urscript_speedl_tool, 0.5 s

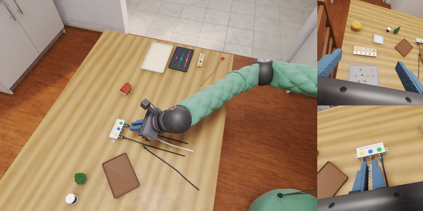R -93 684 350, -73 65 22, 29 0 96, 9. L -7 483 -202, -68 63 38, 41 -9 91, 110. Camera 769, 0 84 54, 100 0 0

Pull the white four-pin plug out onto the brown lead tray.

speedl(in_tool([0.035, -0.099, -0.030, 0.20, -0.04, -0.18]), a=5) # right
rq_move(255) # right
speedl(in_tool([0.000, 0.000, 0.000, 0.00, 0.00, 0.00]), a=5) # left
rq_move(0) # left
